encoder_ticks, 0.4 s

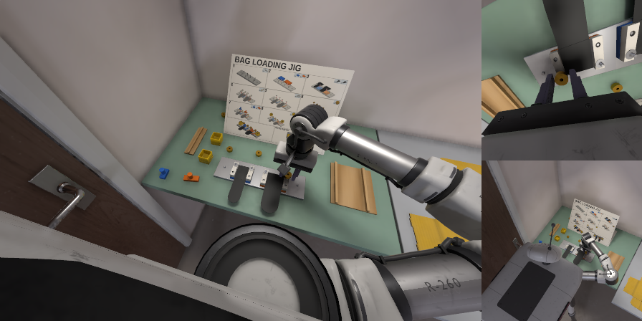R joints 75 99 -89 134 -82 85 65, 580 -44 876, -1 0 -100, 11 99 0, 30. Torso joints 593. Base. Camera 241 20 1375, 57 16 -81, 27 -96 0
2898,3172,1037,3572,1110,3016,2792,30,593,0,0,2048

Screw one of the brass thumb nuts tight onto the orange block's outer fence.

2899,3143,1049,3576,1094,3041,2150,30,593,0,0,2048
